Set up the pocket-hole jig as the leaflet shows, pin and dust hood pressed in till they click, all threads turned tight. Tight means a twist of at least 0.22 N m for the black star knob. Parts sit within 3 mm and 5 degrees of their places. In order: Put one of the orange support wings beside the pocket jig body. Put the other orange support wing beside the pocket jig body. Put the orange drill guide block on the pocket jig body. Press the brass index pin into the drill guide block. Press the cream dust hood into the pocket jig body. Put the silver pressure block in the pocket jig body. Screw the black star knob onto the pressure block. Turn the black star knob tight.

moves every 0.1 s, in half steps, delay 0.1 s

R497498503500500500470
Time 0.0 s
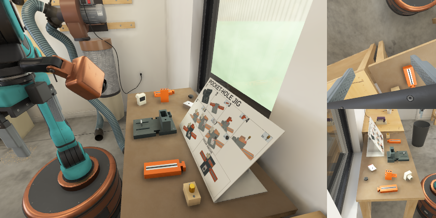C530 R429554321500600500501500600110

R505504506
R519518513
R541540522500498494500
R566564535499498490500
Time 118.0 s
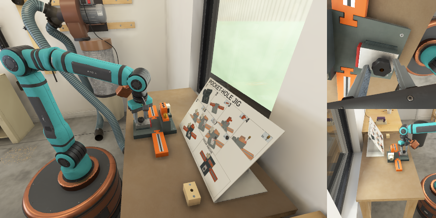C530 R466611417490598515419500441045

R497498500500500500460
R497498500500500500464
hold
R498498501500510500500
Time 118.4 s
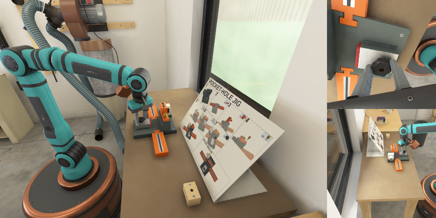C530 R466611417490598515419500441035

R498498501500548500500
R498498501500590500500
R498498501500624500500
R500498500500640500500
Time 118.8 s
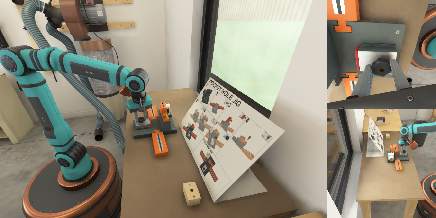C530 R466611417495598517404500473035

R500498500500646500500
R500498500500648500500
R500498500502646499500
R500498500502644499500
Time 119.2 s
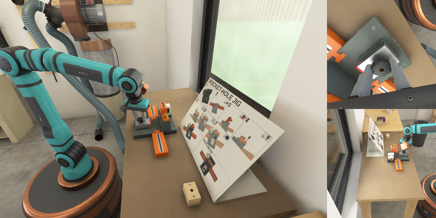C530 R466611417509598516412500548035

R500498500502640499500
R500498500502638499500
R500498500500636500500
R500498500500634500500
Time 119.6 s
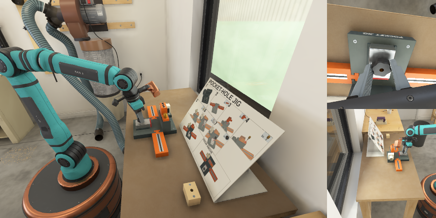C530 R466611417516598507459500591035

R500498500500634500500
R499498498499634498500
R499498498499634498500
R499498498499634498500
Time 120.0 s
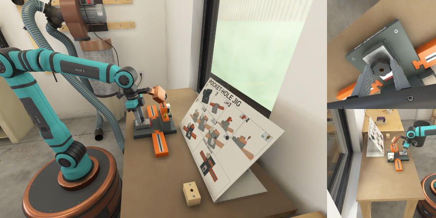C530 R467611417516598493537500593035

R499498498499634498500
R499498498499636498500
R499498498499640498500
R499498498499642498500
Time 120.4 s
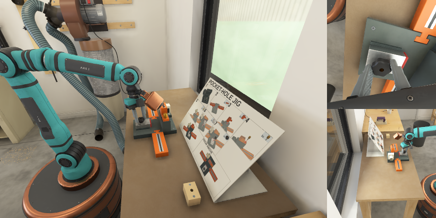C530 R466611417508598484589500545035

R499498498499646498500
R499498498499646498500
R499498498498638501500
R499498498498602501500
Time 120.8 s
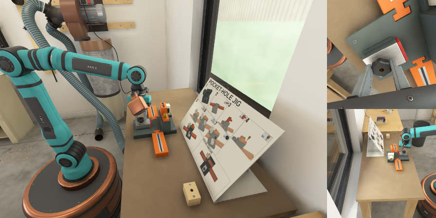C530 R466611417495598483596500471035

hold
hold
hold
hold
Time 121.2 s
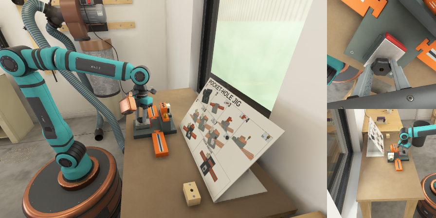C530 R466611417490598484586500448034

hold
R500498500500500500536
hold
hold
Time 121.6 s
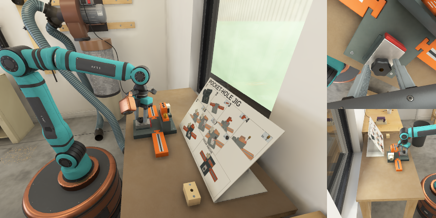C530 R467611417490598484585500448066

hold
R496494501
R497482500
R497466500
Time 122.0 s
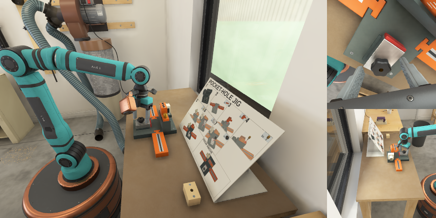C530 R466611417490598484585500448070

R497440500502494499500
R494420500500484500500
R489410502500472500500
R480408502500462500500
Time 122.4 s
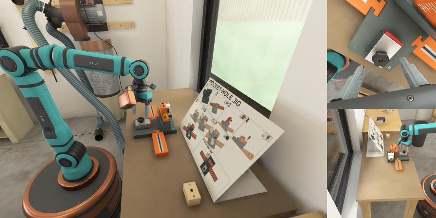C530 R466601417491598484588500453070

R473412503500458500500
R464416502500456500500
R457424503500456500500
R456432504500458500500
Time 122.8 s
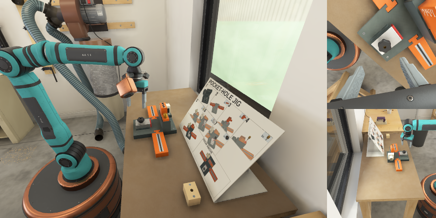C530 R462589417494598483596500471070

R459444504500468500500
R466456503500478500500
R479472503
R487484501
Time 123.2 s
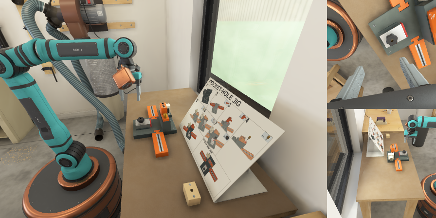C530 R456580418498598482599500489070

hold
hold
hold
hold
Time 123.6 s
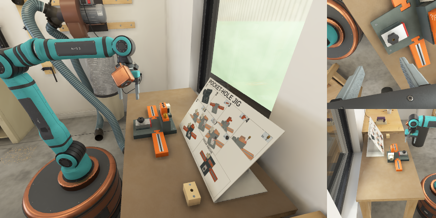C530 R456580418498598482599501489070

hold
hold
hold
hold
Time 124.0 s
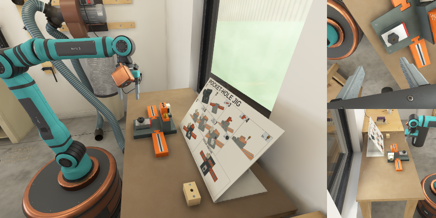C530 R456580418498598482599501489070

hold
hold
hold
hold
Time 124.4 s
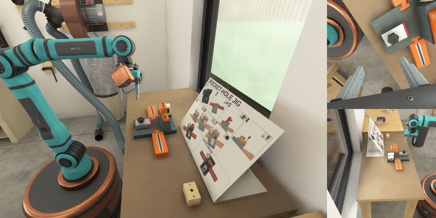C530 R456580418498598482599501489070

done
